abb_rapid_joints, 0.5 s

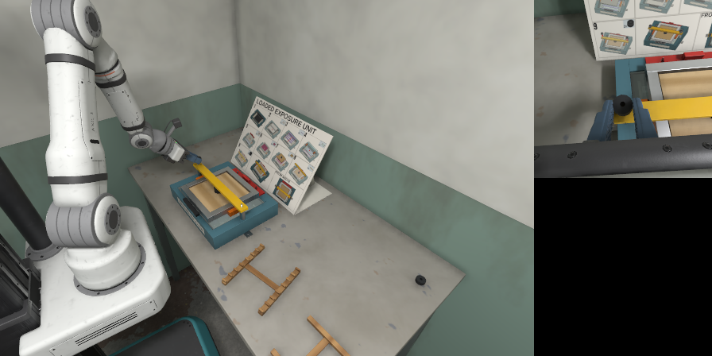R joints -59 25 136 -108 37 -25, 402 325 133, 71 8 -70, 11 -99 0, 24. Torso joints 532. Base. Camera 164 -589 735, 40 68 -61, 86 -52 -1
MoveAbsJ [-59.1,25.3,136.2,-108.5,36.8,-25.1], vmax, fine, tool0;
g_MoveTo 24.3;
Set_torso [531.8];
Set_base [0.0,0.0,0.0];

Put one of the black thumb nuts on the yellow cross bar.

MoveAbsJ [-59.3,24.7,136.4,-107.4,36.2,-26.1], vmax, fine, tool0;
g_MoveTo 0.0;
Set_base [0.2,0.0,0.0];
